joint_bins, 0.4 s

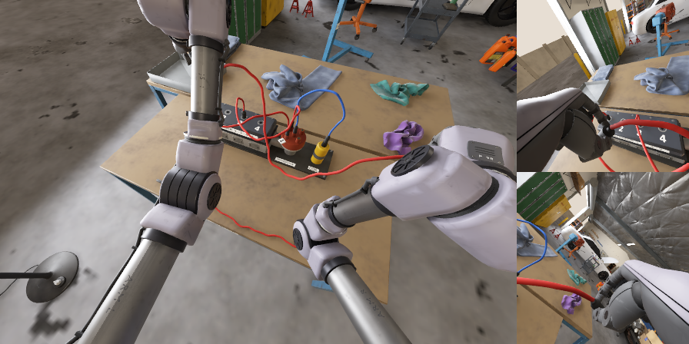R joints 49 -13 137 -51 -108 -24, 430 -350 412, 35 -44 -83, 77 -37 52, 3, tips 15 33 124, 21 57 125, 5 45 63, -12 43 56, -28 40 51. L joints 79 -16 60 -17 -99 27, 717 130 422, 9 -15 -98, -95 -31 -5, 3, tips 14 -33 123, 21 -57 125, 5 -45 63, -12 -43 56, -28 -40 51. Torso joints 399. Base. Head 0 59. Camera 228 0 697, 51 0 -86, 0 -100 0

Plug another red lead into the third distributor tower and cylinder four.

129 130 128 130 126 130 0 128 128 128 128 128 128 128 128 128 128 128 128 128 128 128 128 128 127 128 128 128 0 128 128 128 128 128 128 128 128 128 128 128 128 128 128 128 128 176 56 128 128 128
